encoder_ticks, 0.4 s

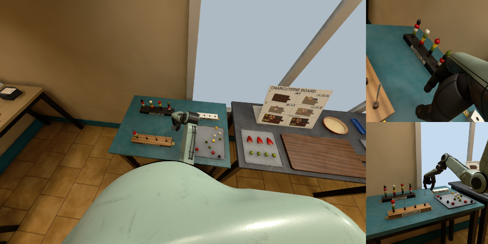R joints 28 9 103 25 -82 -26, 581 -142 143, 0 14 -99, 100 7 1, 17, tips 19 31 149, 20 82 150, 8 52 90, -13 48 79. Torso joints 779. Base. Camera 97 -24 927, 53 -19 -83, -34 -94 0
2366,2148,3217,2331,1111,1752,17,19,31,149,20,82,150,8,52,90,-13,48,79,779,0,0,2048

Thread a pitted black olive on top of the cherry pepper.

2488,2191,3079,2391,1134,1589,17,19,31,149,20,81,150,8,52,89,-13,48,79,779,0,0,2048
